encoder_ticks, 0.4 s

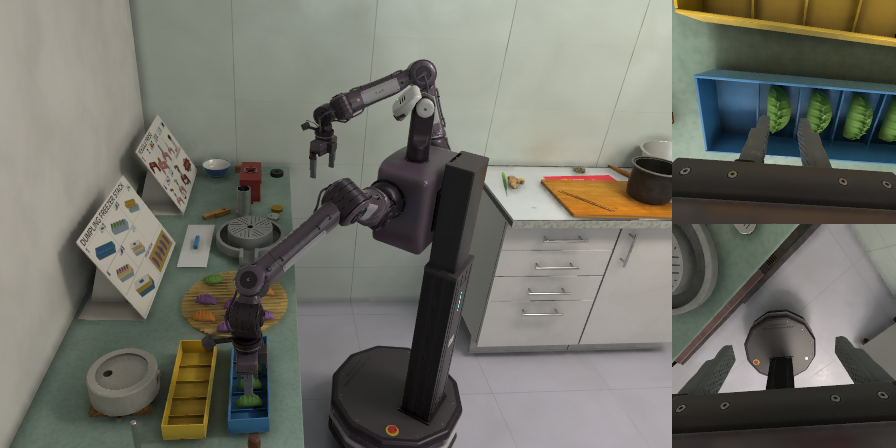R joints 162 7 -143 108 -31 58 -173, 438 -62 244, 0 0 -100, 0 -100 0, 110. L joints 21 125 -82 75 -40 45 -76, 92 764 67, 0 0 -100, 64 -77 0, 30. Torso joints 646. Base. Camera -536 1470 1055, 44 -75 -50, -84 -54 6
3890,2126,424,3272,1692,2705,84,110,2282,3468,1119,2898,1592,2555,1186,30,646,0,0,2048

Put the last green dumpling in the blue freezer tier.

3890,2125,425,3271,1692,2705,85,110,2254,3534,1292,3053,1504,2494,1308,42,646,0,0,2048
